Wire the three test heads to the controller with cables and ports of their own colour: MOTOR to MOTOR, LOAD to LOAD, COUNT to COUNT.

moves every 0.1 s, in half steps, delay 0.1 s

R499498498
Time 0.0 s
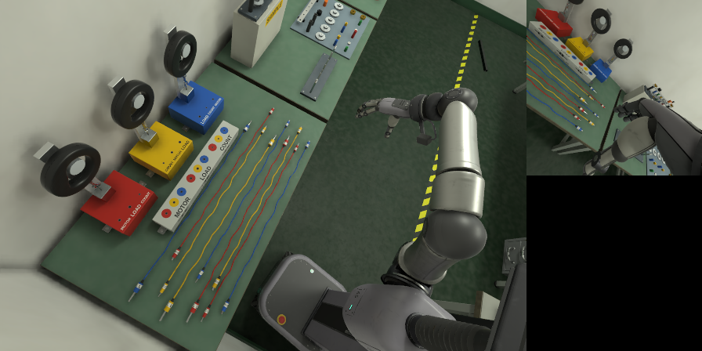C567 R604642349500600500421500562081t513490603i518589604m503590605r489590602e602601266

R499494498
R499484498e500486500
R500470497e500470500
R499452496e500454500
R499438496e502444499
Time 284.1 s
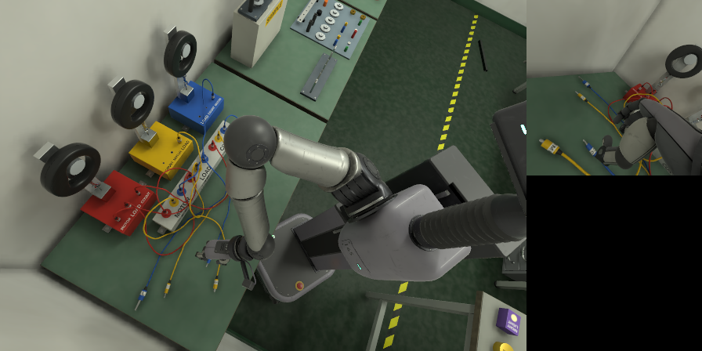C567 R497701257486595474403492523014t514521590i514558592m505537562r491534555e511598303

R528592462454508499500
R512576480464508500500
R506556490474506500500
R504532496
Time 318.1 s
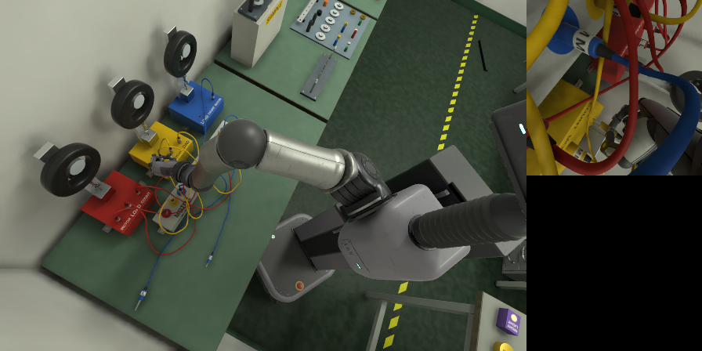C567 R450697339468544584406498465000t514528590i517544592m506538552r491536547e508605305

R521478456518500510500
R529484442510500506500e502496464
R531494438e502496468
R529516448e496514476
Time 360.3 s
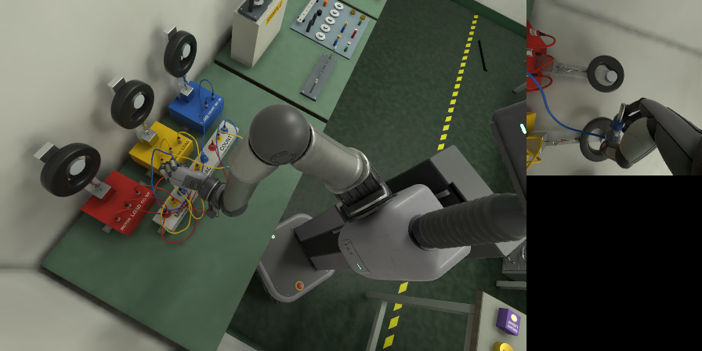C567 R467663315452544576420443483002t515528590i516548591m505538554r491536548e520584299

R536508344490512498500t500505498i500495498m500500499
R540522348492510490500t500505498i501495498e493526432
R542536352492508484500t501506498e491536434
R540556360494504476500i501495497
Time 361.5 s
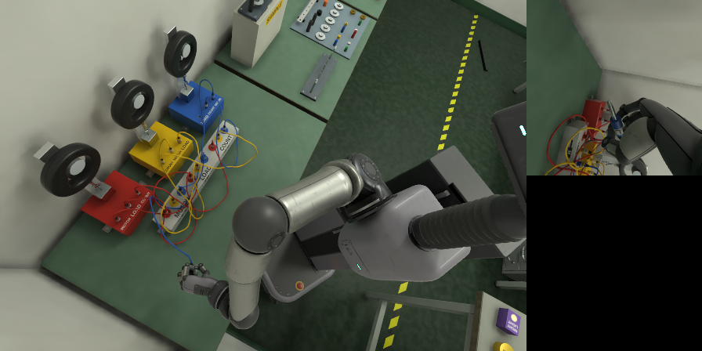C567 R482694255477564573403481485000t515533590i518541590m505538552r491536547e516605269

R523600426498490468500t500509496
R517596444498492478500i502493496
R512590458
R508584470t501509495i502492495
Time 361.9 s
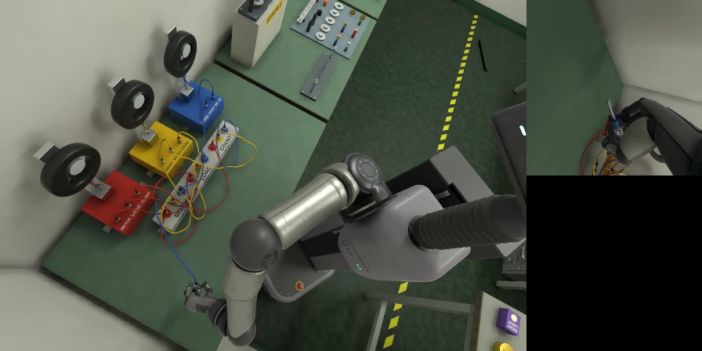C567 R486710243484567572402498480000t515533590i516542591m505538552r491536547e516618263

R506576478
R504560486
R504546492
hold
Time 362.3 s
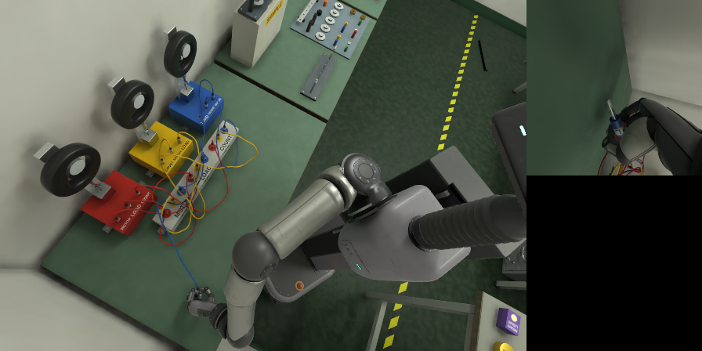C567 R486721240485568572402499480000t515533590i516541591m505538552r491536547e518629259

hold
R502504500
hold
hold
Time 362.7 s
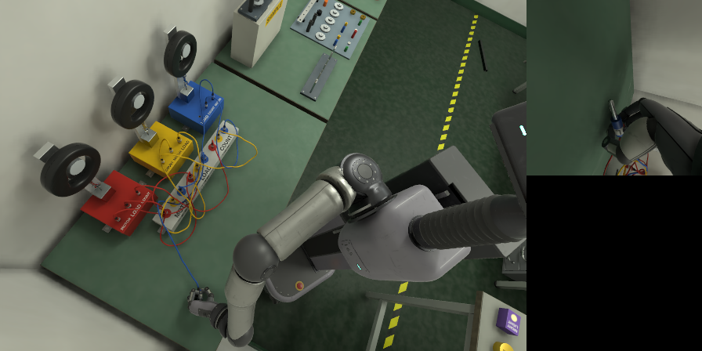C567 R487724240484568572402499480000t515533590i516541591m505538552r491536547e519632258

hold
hold
R502498500
Rt500508496i501494496m500500502
R502500500t500499500i500504499r500499503
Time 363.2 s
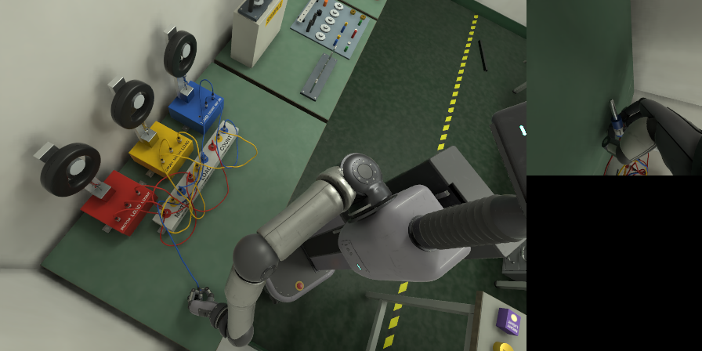C567 R487724240484568572402499479000t515533590i516541591m505538552r491536547e519632258

R502502500t499490500i498514500m500497506r500499504
Rt499486500i498517500m500498509r500497506
Rt499488500i498515500m500499509r500498506
Ri499507500m500501505
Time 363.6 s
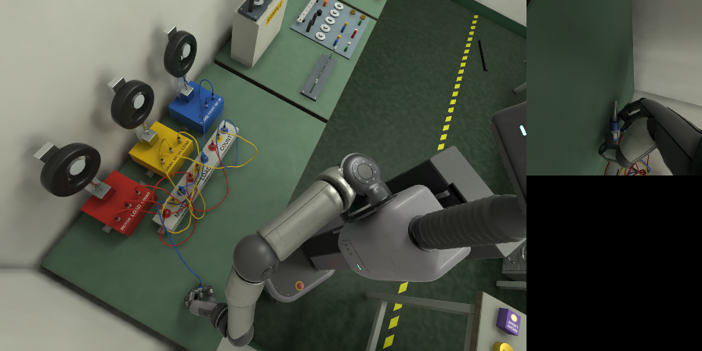C567 R487724240484568572402499480010t514523590i515556591m505536559r492534552e519632258

Rt500498500i499501500r500501502
hold
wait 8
R500486500492502500500t500501500i500499500
R500474502484506500500t500504499i500496499m500500498r500500499
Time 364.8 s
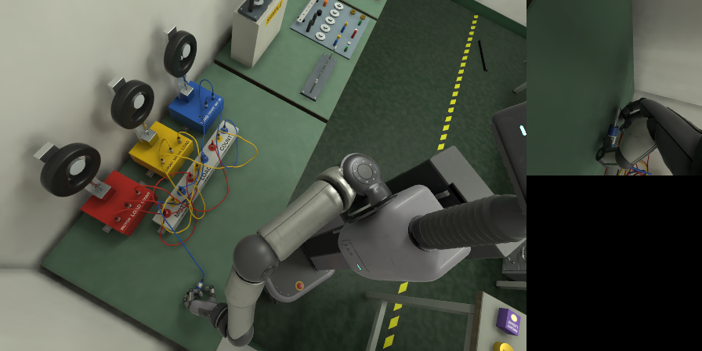C567 R487724240484568572402499479016t514519590i514559591m505537563r492534555e519632258

R502466504472510502500t500502500i500499500m500500499r500499500
R502466508462514504500t501505499i501496499m500500499r500500499
R504470512456516503500t500499500i500501500m500500501r500500501
R504476514454518503500
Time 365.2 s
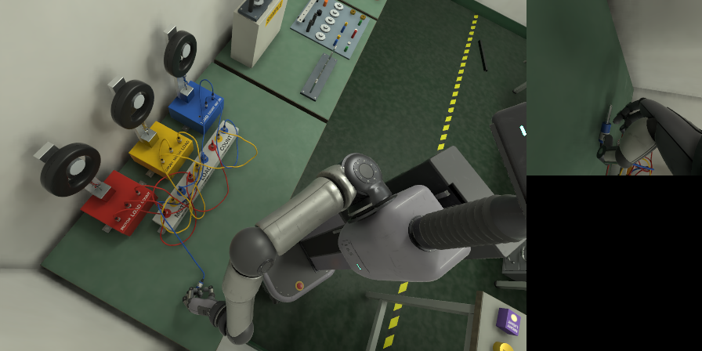C567 R487721240487576564401496484012t514522590i514557591m505537561r492534555e516627261

R506480516452518503500
R506484516452518503500
R506486516452518503500i500500501
R506486516452518503500
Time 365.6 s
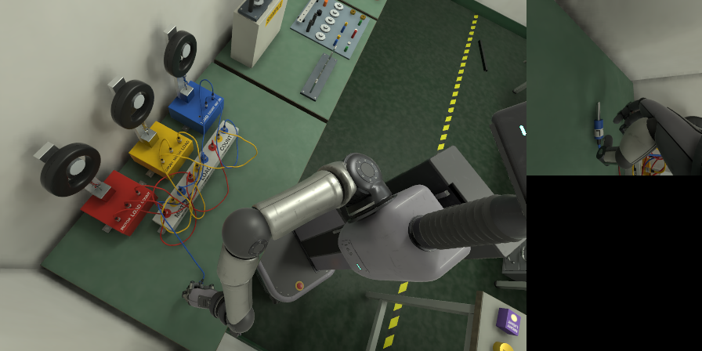C567 R487718242490589544401492494014t514521590i514558591m505537562r491534556e512620269

R506488516452516503500e477484566
R506490516452516503500
R508492516450518503500
R508494514450518503500
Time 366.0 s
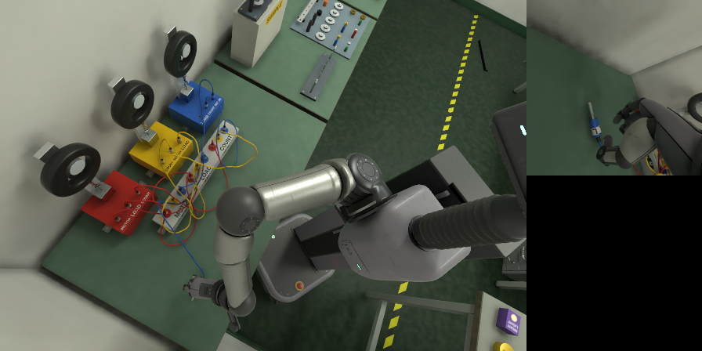C567 R488717243491597521401490506014t514521590i514558592m505537562r491534556e509616279

R508496516450518503500
R508498516452518505500
R506500516452518505500
R508502516452516503500
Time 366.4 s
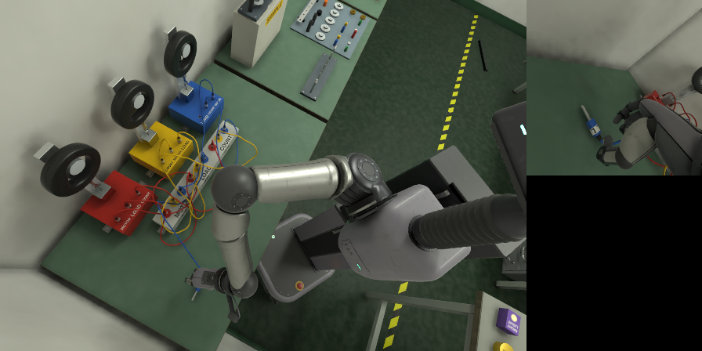C567 R488716245490599495402491518014t514521590i514558592m505537562r491534556e506616289

R508504516452516503500
R508504516452516503500
R508504514456516503500
R506504512462514504500
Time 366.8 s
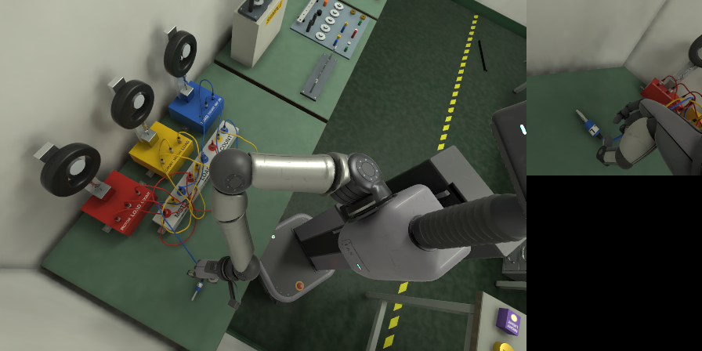C567 R489717247486595471404495529014t514521590i514558592m505537562r491534556e505620299

R506504508470512504500
R504502506480508502500
R502500504488504502500
hold
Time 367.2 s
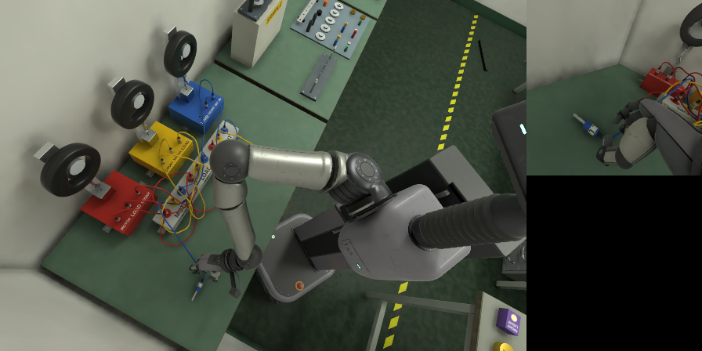C567 R490717248482588456407499536014t514521590i514558592m505537562r491534556e504624305

hold
hold
hold
R496514484500506500500
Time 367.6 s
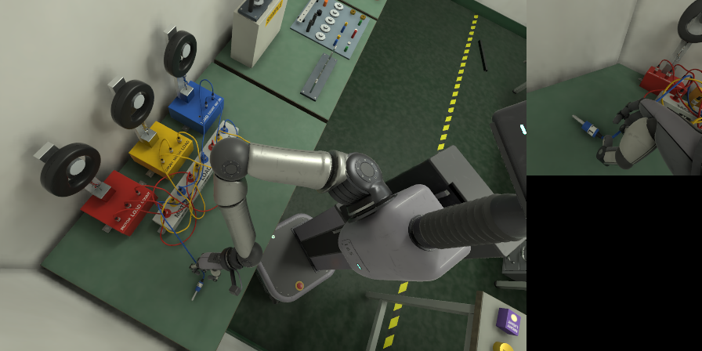C567 R489717249482587453407500536014t514521590i514558592m505537562r491534556e505624306

R490528472500512500500
R486538464500514500500
R488538466500512500500
R492534476
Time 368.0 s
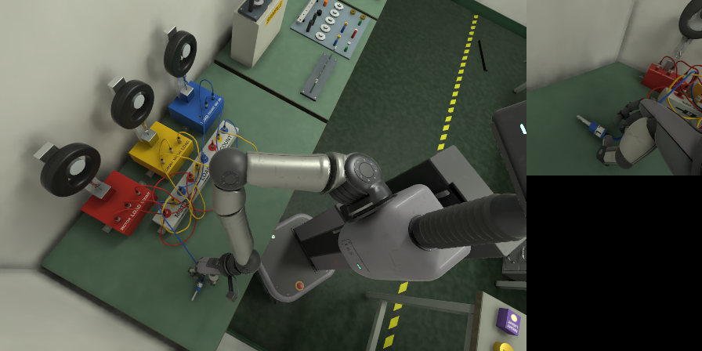C567 R488721245479587455409500541014t514521590i514558592m505537562r491534556e504627302

R494528484
R498520492
hold
hold
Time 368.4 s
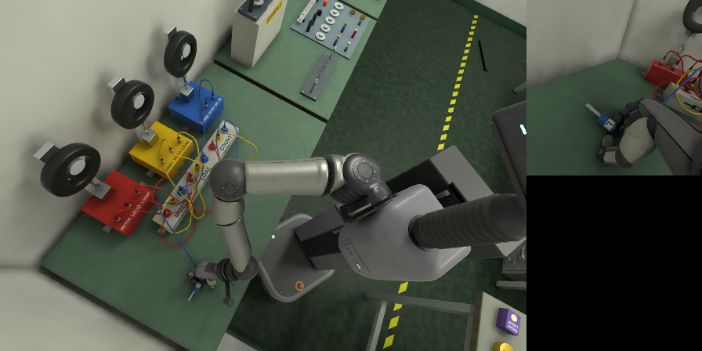C567 R487725243478587455410500543014t514521590i514558592m505537562r492534556e504631298

hold
Rr500500499
hold
R502498498
R504480504496504500500t500500501i499500500
R508460510492510504500
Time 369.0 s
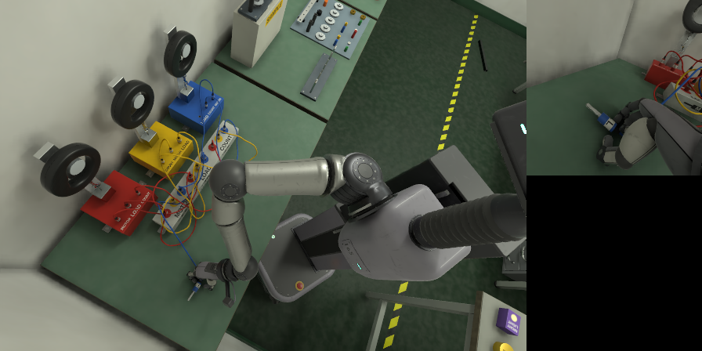C567 R487726243478587455410499543014t514521590i514558592m505537562r491534555e504632297

R510448518488516506500
R514450524486518510500
R512464524486518508500
R510480518488514508500
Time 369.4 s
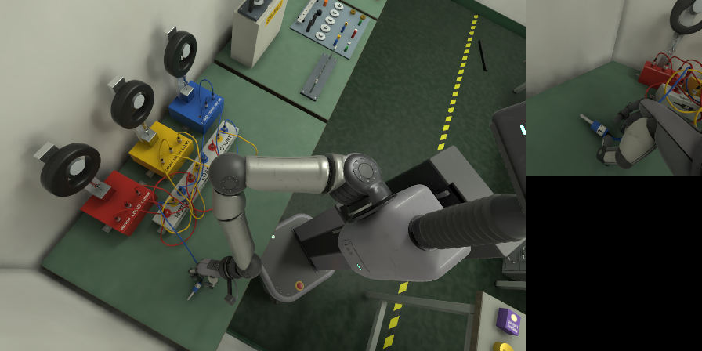C567 R487719245473584452413500549014t514521591i514558592m505537562r492534555e504629301

hold
hold
hold
hold
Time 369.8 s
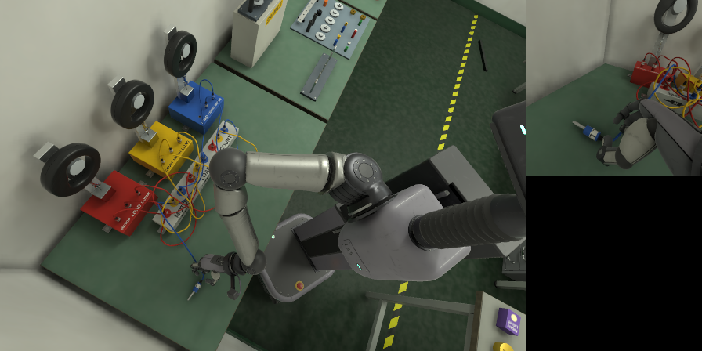C567 R488717247468580450416500554014t514521591i514558592m505537562r492534555e504629303

hold
R494512488508502496500
R488526476514504490500
R484536470516504488500
R486538470514504488500e502524460
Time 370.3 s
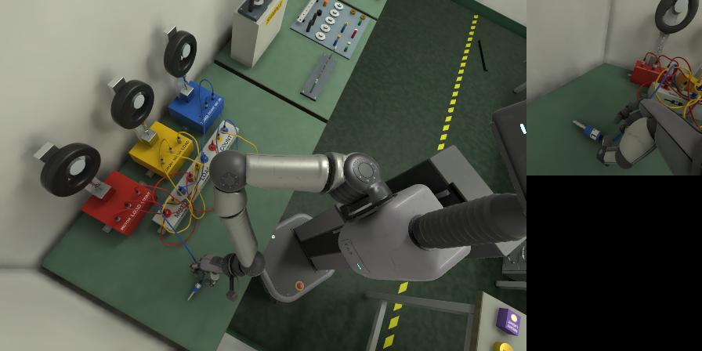C567 R488718246468582452416500555014t514521591i514558592m505537562r492534555e504630301

R490536476510504492500e502524470
R494530484506502496500
R498520490
Rr500500501
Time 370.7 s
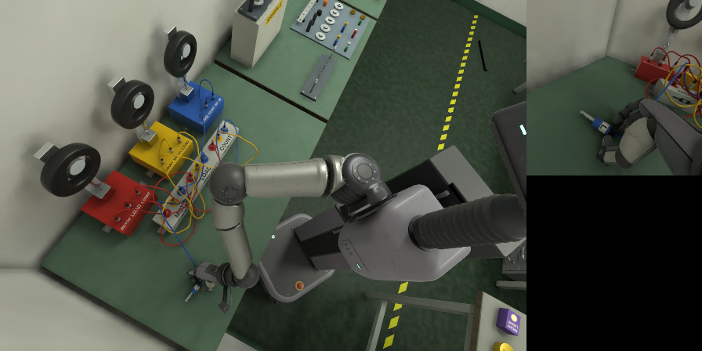C567 R486724242472586458418500557014t514521591i514558592m505537562r492534555e504633296

R500504498
hold
hold
R496502496
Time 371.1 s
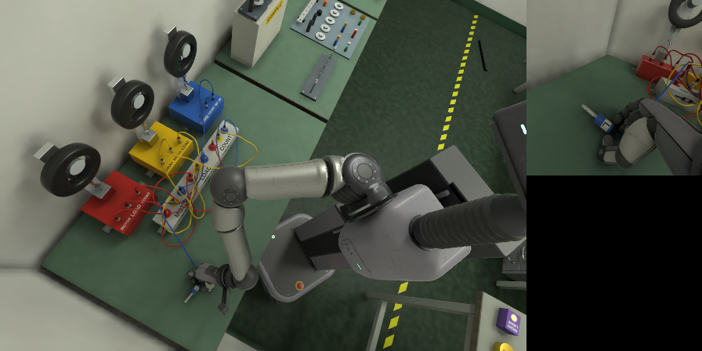C567 R485725242472587459418500557014t514521591i514558592m505537562r492534556e505634295

R494502494
R490502492
R490502490i500501500
Rr500500499
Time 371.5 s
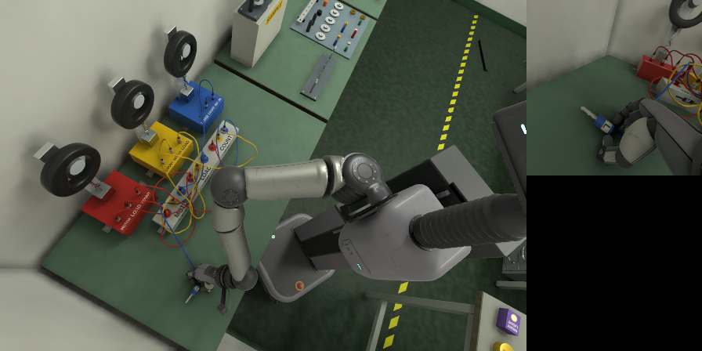C567 R485726241472587459418500557014t514521590i514557591m505537562r492534556e505634294

hold
hold
hold
hold
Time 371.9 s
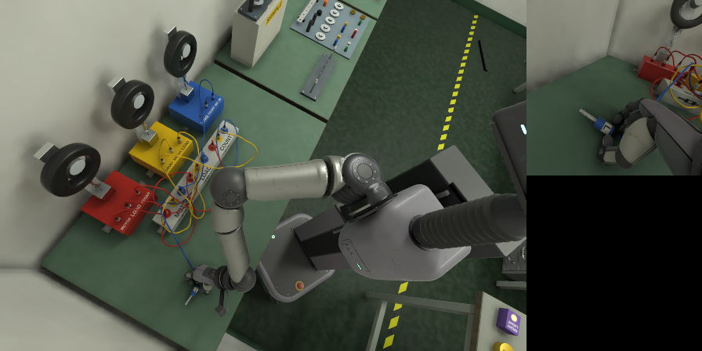C567 R484726241472587459418500557014t514521590i514558591m505537562r492534555e505634294

Rt500501500i500499500
Rt500505500i500495500
R500500498
Ri500495500
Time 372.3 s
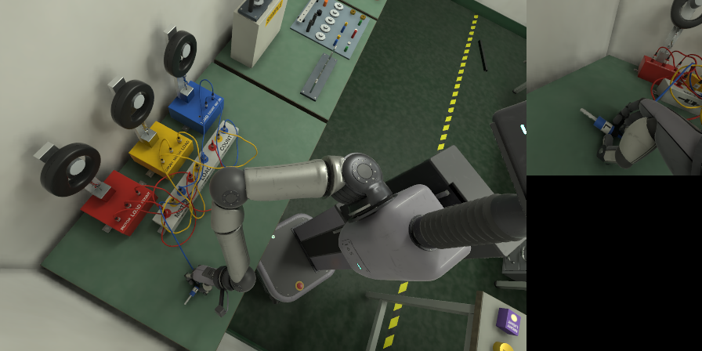C567 R484726241472587459418500557011t514523590i514555591m505537562r492534555e505634294

Ri501495500
Ri501495500
Rt500502500i501495500
Rt500503500i500495500
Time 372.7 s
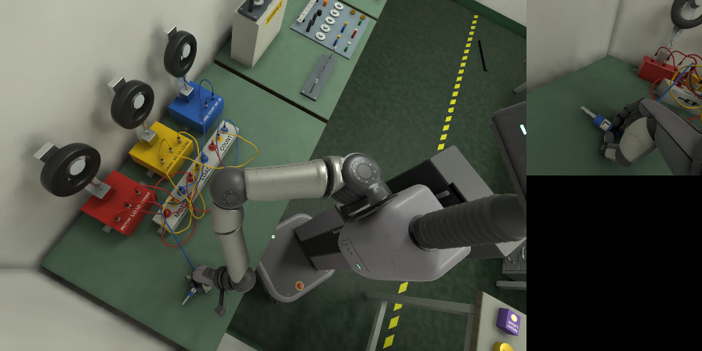C567 R484726241472587459418500557005t515526590i515550592m505537562r492534555e505634294

Rt500500499i500499499
Rt501504498i501495497m500500499r500500499
Rt501508497i502493496m500500497r500500497
Rt500505498i500495498
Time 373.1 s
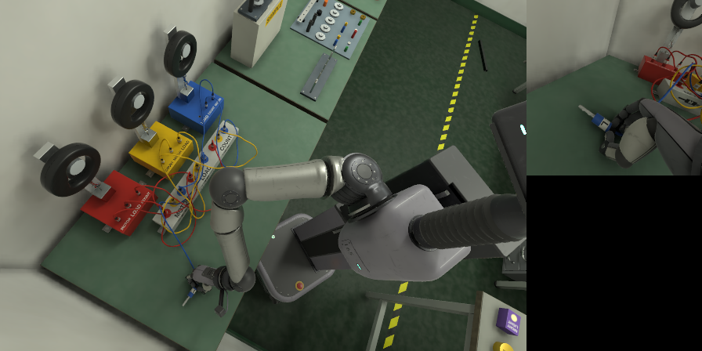C567 R483726241472587459418500557001t515528590i516546591m505537562r492534554e505634294

Rt500502500i500498500m500500497
Ri500498500m500500497r500500498
Rt500503499i500497499r500500498
R502486498t501506498i501494498m500500497r500500498
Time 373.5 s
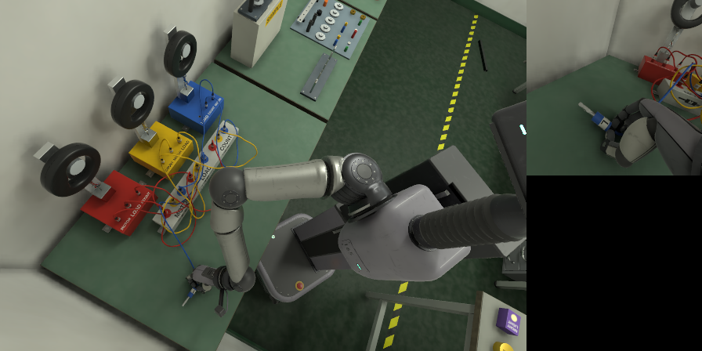C567 R483726241472587459418500557000t515529590i516545591m505537558r491534552e505634294

R502466500t501508497i502493497r500500498
R502438504508498500500m500500498r500501498
R502414510518494498500t501508496i501492495m500500498r500501498
R500396520530490498500i498493496r500501498
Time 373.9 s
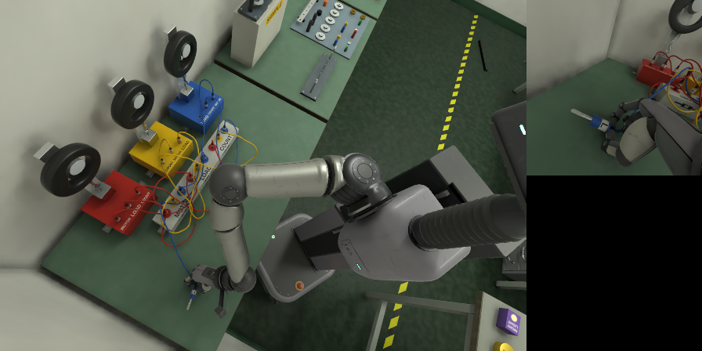C567 R484720241472587460417499556000t514530590i519544591m505537555r491535549e504631295

R498386532538486496500m500501498e508406532
R493390552546486497500e512406542
R489402574550488495500t501509496i502491495r500501499
R485418594552490497500
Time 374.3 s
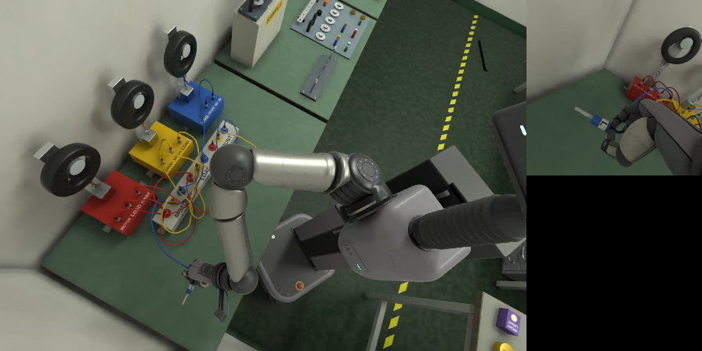C567 R483704247476594476414490549000t514530590i516544591m505538553r491535547e505617299

R481432610552492497500t502511495i502490494
R479440620552492497500t502512493i502488492
R479446626554494497500t503514492i503487491
R479448628554494497500t503516491i503485489e529456566
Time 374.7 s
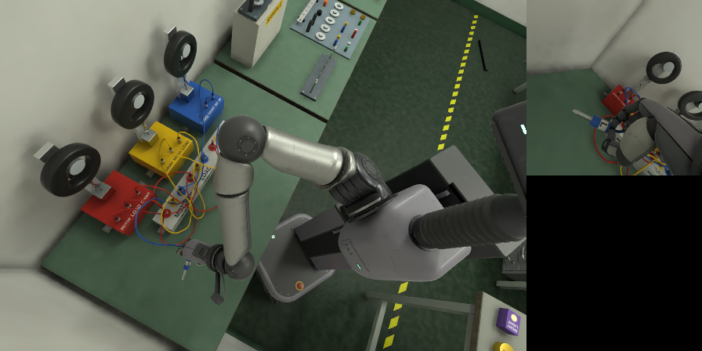C567 R479693265478598502411479541000t514531590i516544592m505538553r491536547e508606308

R479450628554494497500t503517490i503484488
R478450630554494497500
R476452630554494497500
R478454632552494497500
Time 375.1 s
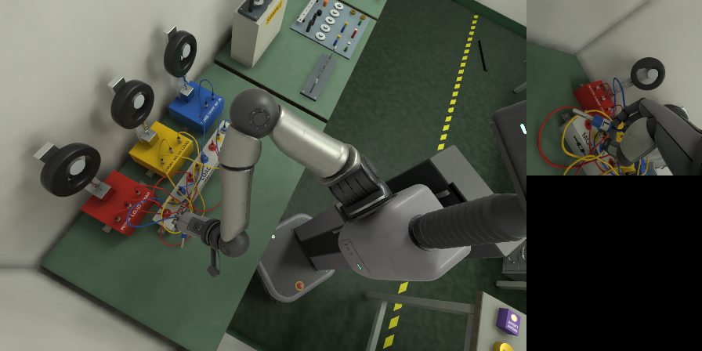C567 R476686286479594528409471530000t513532589i516544591m505538553r491536547e513599318

R480456632552492497500
R482460636552490497500t504515491i503486489
R484464638554490497500e540468540
R486470642552488495500
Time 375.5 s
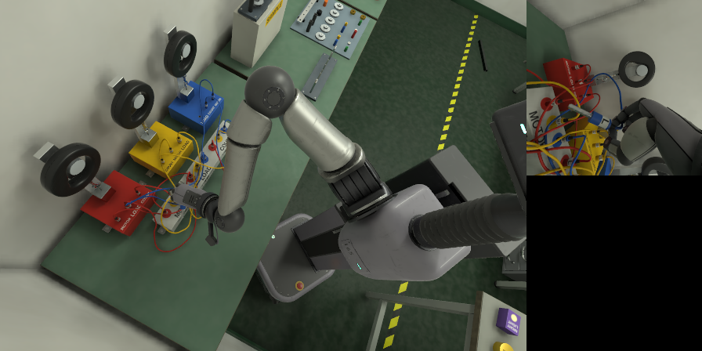C567 R472679307479583552408466517000t513534589i517541591m505538553r491536547e519593326

R490476644552488493500t504516491
R494484648550486491500
R500492650548484491500
R504502652546482489500i504485488
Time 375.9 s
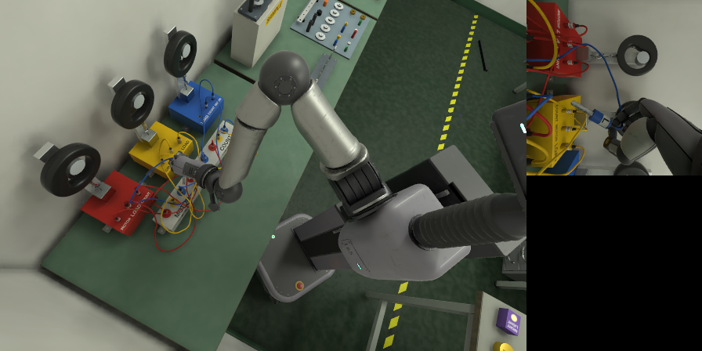C567 R470675330477567571406467501000t513535589i516541591m505538553r491536547e525589331

R512514652542480484500t504516490e500492488
R518524650538478482500e490504490
R524534648536476480500e484520502
R526540648534476478500i504484487e484534518
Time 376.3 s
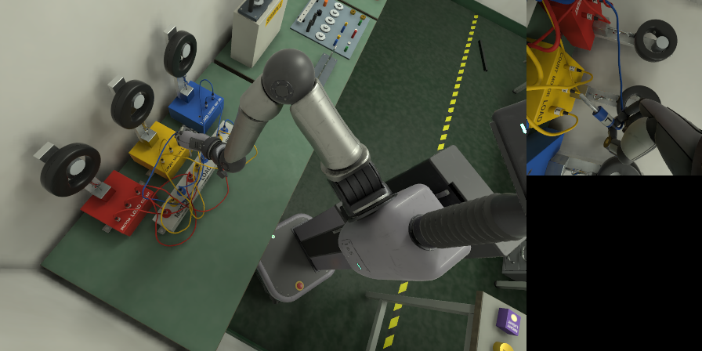C567 R471677354473552581404476484000t513535590i516541591m505538553r491536547e526587330

R528544646532476478500e484546530
R524538636532478480500e486552534
R519528618532480484500
R511516592530484488500
